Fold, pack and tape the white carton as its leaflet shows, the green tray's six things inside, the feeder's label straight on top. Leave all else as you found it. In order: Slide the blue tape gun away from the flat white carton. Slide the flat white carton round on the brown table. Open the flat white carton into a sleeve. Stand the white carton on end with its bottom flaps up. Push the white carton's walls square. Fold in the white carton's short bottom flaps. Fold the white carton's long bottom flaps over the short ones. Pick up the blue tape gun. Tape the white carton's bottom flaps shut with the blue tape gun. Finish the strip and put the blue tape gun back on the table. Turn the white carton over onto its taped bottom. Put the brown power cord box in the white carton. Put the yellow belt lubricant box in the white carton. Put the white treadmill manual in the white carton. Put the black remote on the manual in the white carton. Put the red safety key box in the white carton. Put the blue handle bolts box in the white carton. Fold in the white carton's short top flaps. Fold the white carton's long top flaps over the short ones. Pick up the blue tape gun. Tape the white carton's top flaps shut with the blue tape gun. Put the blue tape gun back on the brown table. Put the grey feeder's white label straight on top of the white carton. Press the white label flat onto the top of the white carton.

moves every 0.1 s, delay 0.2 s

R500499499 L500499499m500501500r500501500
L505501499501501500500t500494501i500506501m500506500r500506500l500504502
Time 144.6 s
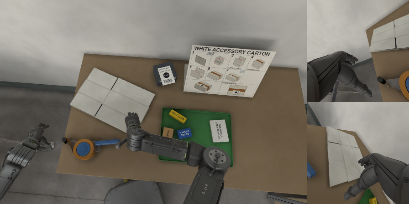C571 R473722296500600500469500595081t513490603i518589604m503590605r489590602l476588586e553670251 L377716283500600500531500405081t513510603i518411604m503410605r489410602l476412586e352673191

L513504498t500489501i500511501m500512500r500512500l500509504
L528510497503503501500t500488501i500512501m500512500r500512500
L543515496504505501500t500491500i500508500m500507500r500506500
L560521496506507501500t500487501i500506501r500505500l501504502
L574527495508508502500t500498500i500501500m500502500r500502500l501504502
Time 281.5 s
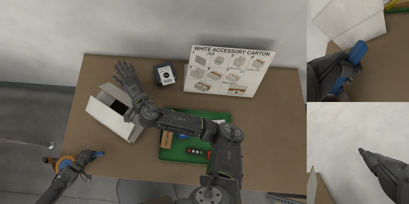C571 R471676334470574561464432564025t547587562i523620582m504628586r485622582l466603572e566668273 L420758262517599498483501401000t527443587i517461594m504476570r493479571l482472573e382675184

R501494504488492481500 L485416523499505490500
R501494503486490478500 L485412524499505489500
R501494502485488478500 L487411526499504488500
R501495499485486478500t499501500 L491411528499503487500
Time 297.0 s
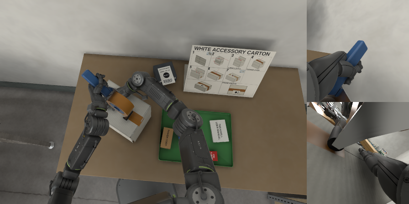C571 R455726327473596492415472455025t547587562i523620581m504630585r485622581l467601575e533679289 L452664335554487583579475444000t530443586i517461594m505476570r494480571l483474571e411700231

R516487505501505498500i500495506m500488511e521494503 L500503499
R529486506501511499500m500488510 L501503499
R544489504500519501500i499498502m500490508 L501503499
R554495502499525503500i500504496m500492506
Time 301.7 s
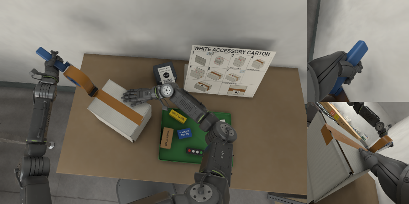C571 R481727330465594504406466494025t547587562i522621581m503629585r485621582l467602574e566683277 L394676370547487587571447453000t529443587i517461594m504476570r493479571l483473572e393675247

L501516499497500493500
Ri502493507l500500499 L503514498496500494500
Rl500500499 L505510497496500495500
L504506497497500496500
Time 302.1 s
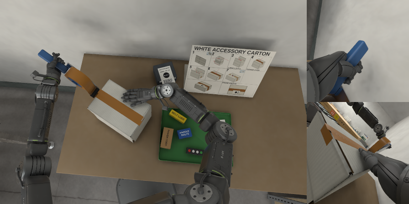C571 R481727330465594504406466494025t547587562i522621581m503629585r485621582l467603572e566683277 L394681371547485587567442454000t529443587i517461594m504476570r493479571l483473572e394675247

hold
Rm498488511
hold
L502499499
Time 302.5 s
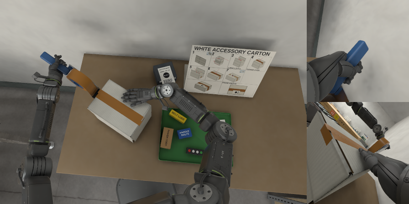C571 R481727330465594504406466494025t547587562i523621581m504629585r485621582l467603571e566683277 L395683370546485587566440455000t529443587i517461594m504475570r493479571l483472572e394676247

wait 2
L504499498
Rr500500501 L505499497
Ri501493507m498488511 L505499497t504478472
hold
Rr500498502 Lr500501493
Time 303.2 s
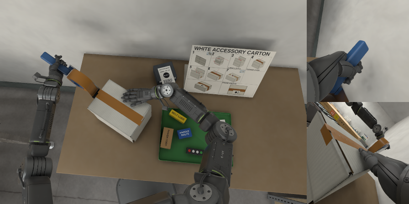C571 R481727330465594504406466494025t547587562i523620581m504629585r485621582l467603571e566683277 L395684370547485587566440454000t529443587i517461594m504475570r493479571l482472573e394677246

Rr500497503
Lt503477473
Rr500499500 Lr501501493
Rr500501499
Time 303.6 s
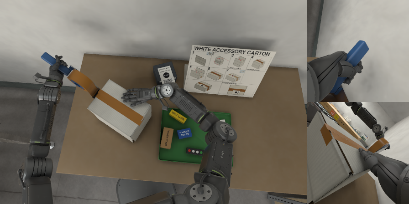C571 R480727330465594504406466494025t547587562i523620581m504629586r485621583l467603571e566683277 L396684369547485587566441454000t530444587i517462594m504475570r493478571l482472573e394678246

L502502499
L502506499
L501510499497499497500
L500513500497499496500
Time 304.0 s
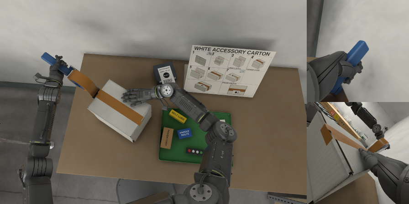C571 R481727330465594504406466494025t547587562i523620581m504629585r485622582l467603571e566683277 L396684369547485587566441454000t530444587i517462594m504475570r493478571l482472573e394678246

L500513500
L501511500
L501507500
Le499496503
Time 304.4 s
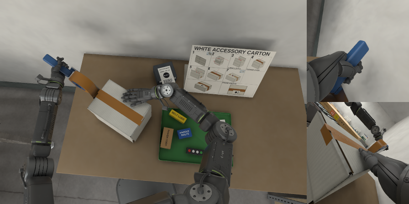C571 R481727330465594504406466494025t547587562i523621581m504629585r485622582l467603571e566683277 L395688370547485587566440454000t530444587i517462594m504475570r493478571l482472573e395678246

L501501499
L501500499497499497500
Rm498488512
hold
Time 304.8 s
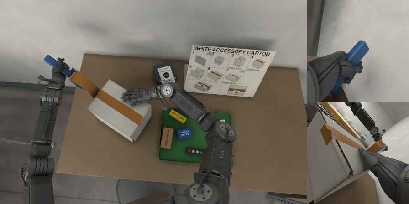C571 R481727330465594504406466494025t547587562i522621581m504629585r485622582l467603571e566683277 L395689370547485587565440454000t530444587i517462594m504475570r493478571l482472573e395678246

L502499499
Rm498489511 L505497497499500499500
L508494495500500501500
L512491493502500504500
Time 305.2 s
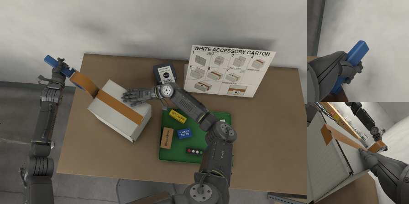C571 R481727330465594504406466494025t547587562i523621581m504629585r485622582l467603571e566683277 L395689370547485587565439455000t530444587i517462594m504475570r493478571l482472573e395678246

Rm498490510 L516488492503500506500
L517486491504500507500
L518485491505500507500
L518485490505500507500
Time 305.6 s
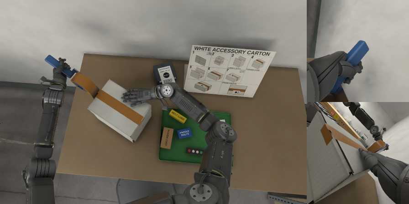C571 R481728330465594504406466494025t547587562i523621581m504629585r485622582l467603571e566683277 L399687368549485586569446452000t530444587i517462594m504475570r493478571l482472573e396681244

L518485490505500507500
L518485490505500507500
L518486490505501508500
L518486490505501508500
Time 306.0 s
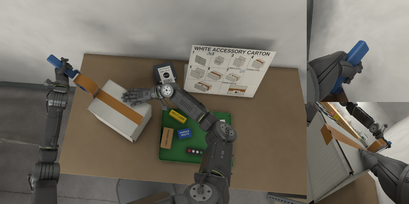C571 R481728330465594504406466494025t547587562i523621581m504629585r485622582l467603571e566683277 L404683365551484585574458448000t530444587i517462594m504475570r493478571l482472573e398686242

Ri501492508 L518485491505501508500
Rm498490509 L518485491505501508500
L517485491505501507500
Rm498489510 L515487491504500506500
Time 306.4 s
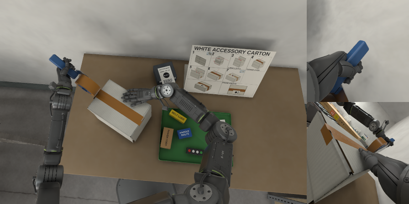C571 R481727330465594504406466494025t547587562i523621581m504629585r485622582l467603571e566683277 L409678362554484583578470444000t530444587i517462594m504475570r493478571l482472573e401690239

Rm498488511 L513489493503500505500
Rr500499501 L509492495501500503500
Rr500499500
Rr500501499
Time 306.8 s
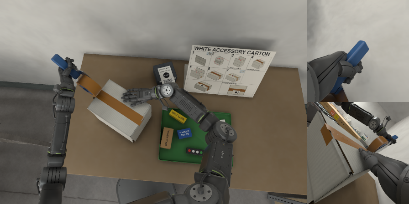C571 R481727330466594504406466494025t547587562i523621581m504629585r485622582l467603571e566683277 L414675360556484582580481442000t530444587i517462594m504475570r493478571l482472573e403693237

Rr500500499
Rr500500501
Rm498488511r500499501
hold
L498499501
L494499504
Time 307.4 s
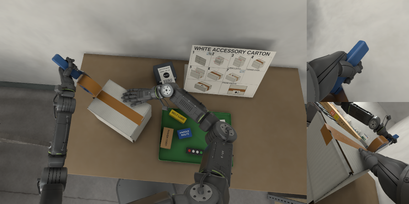C571 R481727330466594504406466494025t547587562i523621581m504629585r485622582l467603571e566683277 L414674359556484582580482442000t530444587i517462594m504475570r493478571l482472573e403693237

Rm498488512 L487498508498500497500
L481498512
R501504499i501492509 L476498515497500497500
R501500499 L475495516497500497500
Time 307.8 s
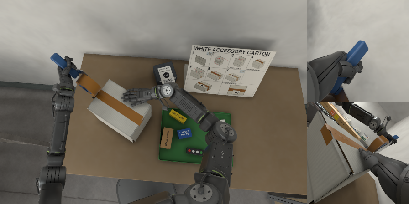C571 R481727330466594504406466495025t547587562i522621581m504629585r485622582l467603571e566683277 L412674361556484582579481442000t530444587i517461594m504475570r493478571l483472573e403692238

R501491499m498488511e503490506 L476487515497499497500
R501479499i501489510 L480478512497499497500
R502465499i501494506m498489510 L485467508497500497500
R502453498i500497502m499493505 L490459505497500497500e480470510
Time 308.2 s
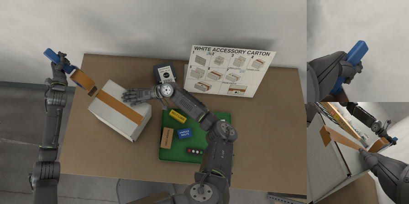C571 R481726330466594504406467494022t547587562i523618585m503626589r485622582l467603571e566682278 L405672366555484582579478442000t530444587i517461594m504475570r493478571l483472573e399686242

R501446498i500505494m501503498 L493455503497500497500e481469510
R500446497i499507492m502510491 L494456502e484470509
R500455498i499506494m502510491 L495464501498500498500e487473508
R500467498i499504496 L496472501498500498500e491479506
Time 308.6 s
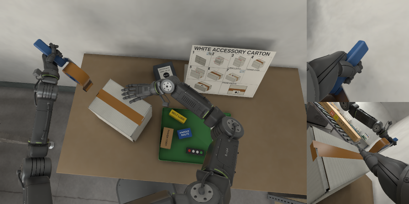C571 R481712330469595504405469495017t547587562i523614588m502619595r485622582l467603571e570676280 L401660369555484582578475443000t530443587i517461594m504475570r493478571l483472573e393678245

R500480499i500502498m500503496 L498483500e494486504
Rm500502498 L499491499e497492503
Le498494502
hold
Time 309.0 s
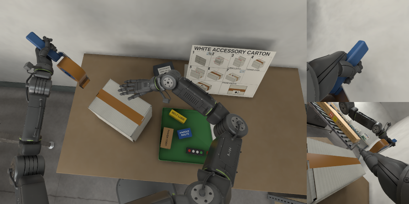C571 R481702330469595504405469495024t547587562i522620582m504628587r485622582l467603571e572671282 L400653369554484582578473443000t530443587i517461594m504475570r493478571l483472573e390671247

hold
hold
R500498498 L501498498
R500494498e498495502 L501493498e501492502
R500486499e498487502 L501485498e501484502
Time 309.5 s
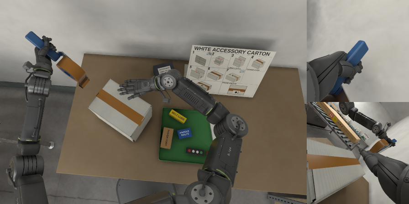C571 R481702330469595504405469495024t547587562i522620582m504629586r485622582l467603571e572671282 L400652369554484582578473443000t530443587i517461594m504475570r493478571l483472573e389671247

R500478499e497479502 L501477498e501476502
R500475498e497475501 L500474498e501472502
R500478498e497479501 L500477498e501475502
R500486498 Le501484502
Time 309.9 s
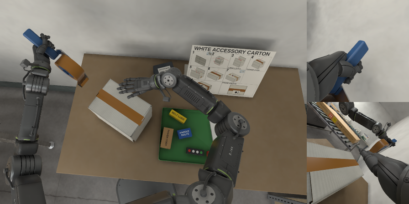C571 R481697330469595504405469495024t547587562i522620582m504629586r485622582l467603571e572668282 L400648369554484582578473443000t530443587i517461594m504475570r493478571l483472573e389667247

hold
hold
hold
hold
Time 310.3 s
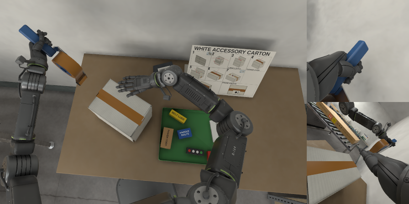C571 R481693330469595504405469495024t547587562i522620582m504629586r485622582l467603571e572663282 L400644369554484582578473443000t530443587i517461594m504475570r493478571l483472573e390662247

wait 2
Rt510492505i499496505m500497502 L501498498
Rt519470519i497487513m500489510r501494506l501499502
Rt510444534i496479518m500476516r503484513l503497504
Rt481425538i496473518m500467516r503480515l506492509
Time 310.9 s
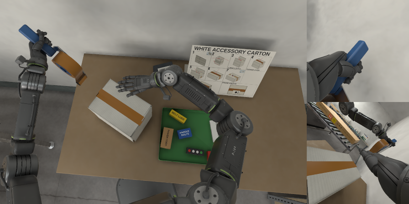C571 R481693330469595504405469495025t548587563i522620582m504628586r485622582l467603571e572662282 L400643369554484582578473443000t530443587i517461594m504475570r493478571l483472573e390662247

Rt454428526r503480512l509485514
Rm500484504r502485507l507488510
Rt473473499m500493501r501488505
hold
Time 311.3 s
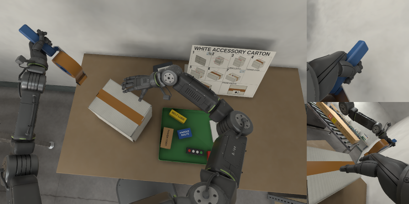C571 R481693330469595504405469495066t544516604i518593603m504596604r488602597l472596580e572662282 L400643370554484582578473443000t530443587i517461594m504475570r493478571l483472573e390662247

Rt493502500i500497501m500495500r500492502l501497502 L501498497499500501500
R500501500498502500500t495511501i500491501m500491500r500489501l501494504 L506498495498502505500
R500503501496503500500t496516501i500489501m500488500r500487500l501491505 L512497492498504512500
R500504501495505501500i500487500m500488500r500488500 L521496486496509522500e480480493
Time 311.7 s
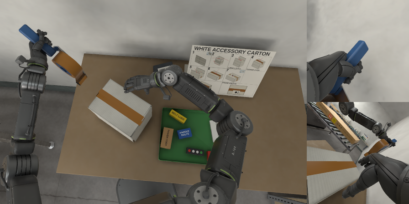C571 R481693330469595504405469495081t517491604i518589604m504589605r489590602l476588586e572662282 L400643369554484582578473443000t530443587i517461594m504475570r493478571l483472573e390662247

R500505502493506501500t499510500i500489500m500488500r500488500l500493503 L530495480495513532500e471468490
R499508504491509501500t500511500i500488500m500488500r500487500l500490502 L538493470493518542500e462453486
R499511505488511501500t500512500i500488500m499488500r500488500l500489501 L542494460491521549500e458438482
R499513506485513502500t500511500i500488500m499488500r500488500l500489500 L541495449490525552500e458426478
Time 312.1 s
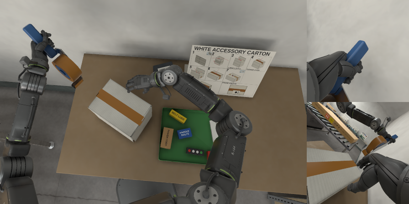C571 R481694331468595500405468500055t513507605i517574605m504575605r489575602l477579590e571663282 L406643366562497578578487438000t530443587i517461594m504475570r493478571l483472573e385658245

R499514507484515502500t500510500i500488500m500488500r500488500l500489500 L536497438488527553500e462416474
R499516509482517502500t500510500i500488500m500488500r500489500l500488500e493505501 L529498428487529550500t504476471e467414467
R499518510480518502500t501506498i500496499m500498499r500495500e490507501 L521498419486530547500e474418461
R500519511479520502500t502521493i500489497m500494498r500496500l500493500 L514498413486530542500e478431455
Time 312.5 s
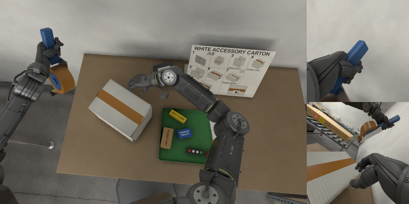C571 R480698333466594490407468517028t512519605i517560605m503560605r489560602l477565592e570665282 L419642353569539561559520422000t530443587i517461594m504475570r493478571l483472573e372640239

R499520511478520502500t500502500i500498500m500497500l500498500 L510498409486530537500e482448453
R499521511478520502500t501512496i500492498m500495499l500498500 L507499408486529532500e484464451
R499521511478521503500t499492503i500503501m500500501 L505502410486528528500e487479455
R500521511478521503500t500503499i500498499m500499499 L503511416487525523500e488493458
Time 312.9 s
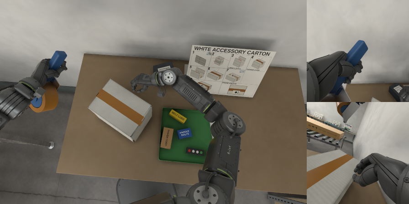C571 R480704336461589476414473543004t514535601i517549604m503553604r489553602l477555592e567667282 L424643327556575536521528407000t530443587i517460594m504475570r493478571l483472573e364619225

R500521511478521502500t499492503i500504502m500501501 L501523425488522518500e490502463
R500521511478520502500i500502501 L500540438490518514500
R499521511478520502500m500500501 L500555450492514510500
R500522511478521502500 L500570460493511508500
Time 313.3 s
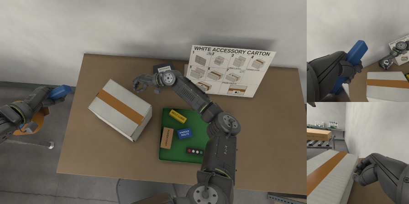C571 R479711339452580465427484566005t513532603i517549604m503551604r489552602l477554592e564669282 L425646300541590513490519402000t531443587i517460594m504475571r493478571l483472573e359615211

R500522511478521502500 L500579467495508506500
R500522510478521502500 L500584471496507505500e497524494
R500522510478521503500 L500587472496506504500e498523499
R500521509478521503500 L500587473496506504500
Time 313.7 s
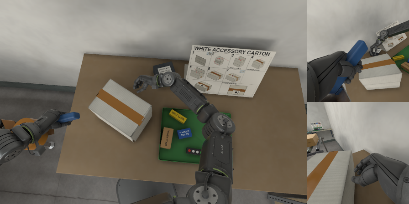C571 R479717343441569458443501582011t513527605i518551605m503552605r489552602l477554592e560671283 L424666286535594502476511404000t531443587i517460594m504475571r493478571l483472573e357622203

R501521509478520502500 L500587473496506504500
R500519509480518502500 L500587473497506505500
R501518508482517502500 L500587473497506505500
R500516507483516502500 L499587472497506505500
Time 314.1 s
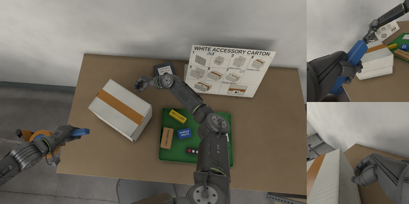C571 R478724346430557457462522590011t513527605i518551605m503551605r489552602l477554592e556673283 L423694278532595496470507405000t531443587i517460594m504475571r493478571l483472573e357630203

R500515506485515501500 L499585473497506504500
R500512504487512501500 L500578475497505504500e510540510
R501509503490509501500 L500568478498504504500e511538508
R501506502492507501500 L500553483498503504500e510532505
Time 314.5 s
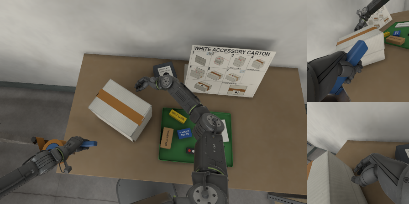C571 R477729349421547460478539589011t513527605i518551605m503551605r489552602l477554592e552675283 L423723270529595491463503407000t531443587i517460594m504475571r493478571l483472573e358641207

R500505502494506500500 L500537487e508523503
R501503501496504500500 L500521493e505514502
L500509496e503507501
Le501503501
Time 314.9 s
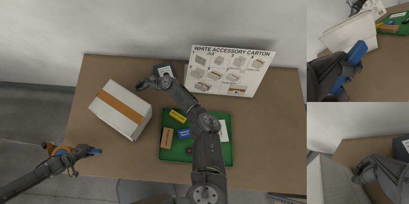C571 R477732350417542463485548587011t513527605i518551605m503551605r489552602l477554592e549675284 L423742264527596488459500409000t531443587i517460594m504475571r493478571l483472573e361652208

hold
L500498499500500503500
L500498499501500503500
hold
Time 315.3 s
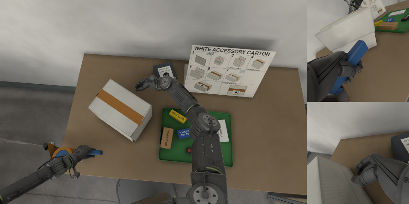C571 R477733351417541464487549586011t513527605i518551605m503551605r489552602l477554592e549675284 L423745263526596488459499409000t531443587i517460594m504475571r493478571l483472573e362653208

L501498499501500503500
hold
L501498500
hold
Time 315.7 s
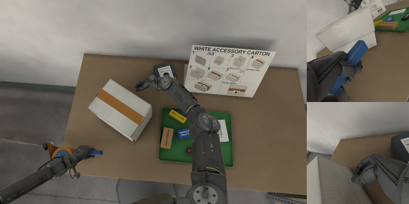C571 R477733351417542464487549586011t513527605i518551605m503551605r489552602l477554592e549675284 L423745263525596488459500409000t531443587i517460594m504475571r493478571l483472573e362654207

hold
hold
L501498499
R501499499
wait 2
L501500499
L501506499
L501514499
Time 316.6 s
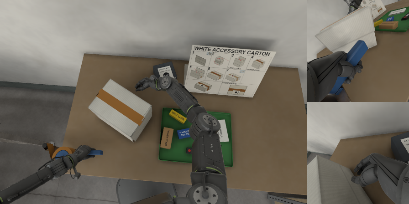C571 R477733351417542464487549586011t513527605i518551605m503551605r489552602l477554592e549675284 L423744264525596489459500409000t531443587i517460594m504475571r493478571l483472573e362654207

L501526499
L500534500500500502500
L500536499
L500532499
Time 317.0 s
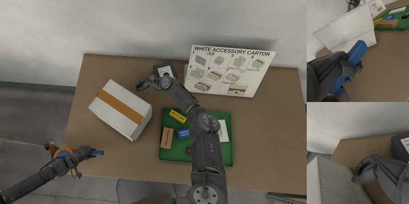C571 R477733351417542464487549586011t513527605i518551605m503551605r489552602l477554592e549675284 L423749263525596489459500409000t531443587i517460594m504475571r493478571l483472573e363657208

L500524499
L500516499
L500508499
hold
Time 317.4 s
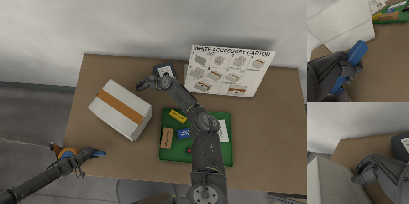C571 R477733351417542464487549586011t513527605i518551605m503551605r489552602l477554592e549675284 L423760263525596488459500409000t531443587i517460594m504475571r493478571l483472573e367665210

hold
hold
hold
L501500499500500500500t504485485i500504499m500500497r500501497l501502497
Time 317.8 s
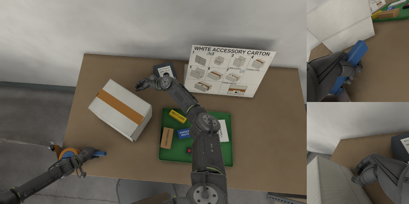C571 R477733351417542464487549586011t513527605i518551605m503551605r489552602l477554592e549675284 L423762263524596489459500409000t531443587i517460594m504475571r493478571l483472573e368666210

Lt500499500i500501500m500501500r500501500l500501500
Lt500501500i500499500m500499500r500499500l500499500
Lt499501500i500499500m500498500r500498500l500499500
Li500498500m500497500l501499500
Lt499503502i500497501m500496502r499496502l501498502
